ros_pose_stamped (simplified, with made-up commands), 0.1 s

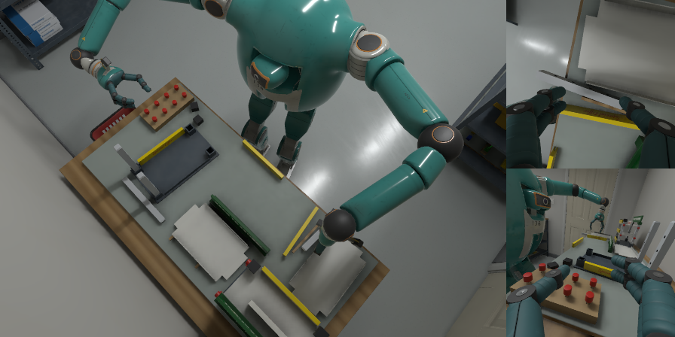R 368 -374 122, 11 99 -8, 97 -9 23, 60, tips 0 -39 145, 12 38 147, -12 38 147. L 493 351 88, -12 5 -99, 99 -7 -12, 78, tips 0 51 146, 12 -44 147, -12 -44 147. Base. Camera 740 220 1092, -31 -14 -94, -45 89 1
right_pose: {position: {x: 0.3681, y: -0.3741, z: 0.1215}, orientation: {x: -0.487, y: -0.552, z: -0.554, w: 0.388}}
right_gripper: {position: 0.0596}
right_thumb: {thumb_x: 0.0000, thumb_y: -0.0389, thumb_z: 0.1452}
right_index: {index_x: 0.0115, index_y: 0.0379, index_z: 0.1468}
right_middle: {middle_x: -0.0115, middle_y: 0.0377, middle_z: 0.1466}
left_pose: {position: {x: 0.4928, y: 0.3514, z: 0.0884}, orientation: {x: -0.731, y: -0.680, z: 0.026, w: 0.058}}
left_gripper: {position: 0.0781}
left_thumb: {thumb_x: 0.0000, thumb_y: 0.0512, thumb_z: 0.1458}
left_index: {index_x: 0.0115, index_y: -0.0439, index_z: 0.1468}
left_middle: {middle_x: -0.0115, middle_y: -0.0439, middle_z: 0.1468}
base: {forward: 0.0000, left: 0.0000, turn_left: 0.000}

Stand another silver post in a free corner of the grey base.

right_gripper: {position: 0.0601}
right_thumb: {thumb_x: 0.0000, thumb_y: -0.0388, thumb_z: 0.1451}
right_index: {index_x: 0.0115, index_y: 0.0385, index_z: 0.1467}
left_pose: {position: {x: 0.4798, y: 0.3518, z: 0.0865}, orientation: {x: -0.620, y: -0.783, z: 0.021, w: 0.045}}
left_gripper: {position: 0.0594}
left_thumb: {thumb_x: 0.0000, thumb_y: 0.0426, thumb_z: 0.1458}
left_index: {index_x: 0.0115, index_y: -0.0319, index_z: 0.1468}
left_middle: {middle_x: -0.0115, middle_y: -0.0319, middle_z: 0.1468}
base: {forward: 0.0002, left: 0.0000, turn_left: 0.000}
